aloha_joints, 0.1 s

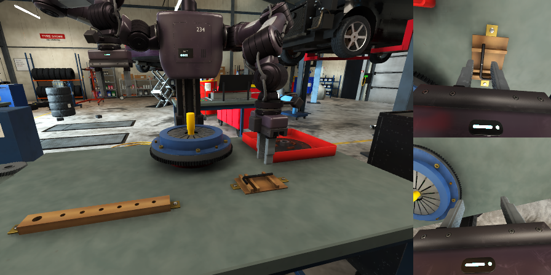R joints 138 66 -130 127 -83 17 -25, 381 -291 1091, 0 1 -100, -17 -99 -1, 66. L joints 93 8 -123 54 -64 21 51, 611 109 922, 0 0 -100, 100 1 0, 31. Torso joints 805. Base. Camera 1068 -154 1135, -93 21 -29, 22 98 -1
[1.626, 0.138, -2.149, 0.941, -1.116, 0.364, 0.882, 0.28, 2.407, 1.153, -2.266, 2.209, -1.454, 0.301, -0.443, 0.60, 0.805, 0.000, 0.000, 0.000]

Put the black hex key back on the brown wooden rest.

[1.761, 0.300, -2.100, 1.204, -1.180, 0.332, 0.932, 0.58, 2.413, 1.153, -2.261, 2.213, -1.460, 0.307, -0.439, 0.60, 0.802, 0.000, 0.000, 0.000]
